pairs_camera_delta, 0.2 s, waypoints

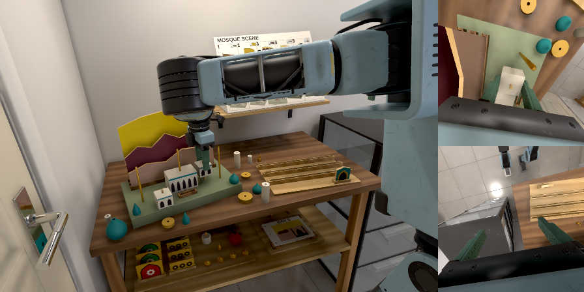R 555 -171 873, 5 91 41, -96 16 -23, 110. L -53 57 869, 6 91 41, 44 34 -83, 43. Base. Camera 513, -5 -91 -41

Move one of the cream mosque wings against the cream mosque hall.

R: position x=+0 y=+0 z=+0 | L: position x=-4 y=+3 z=+10 rotation rx=+0.3 ry=-0.3 rz=+0.5 grip=-10 | base forward=+0 left=+0 turn_left=+0.0
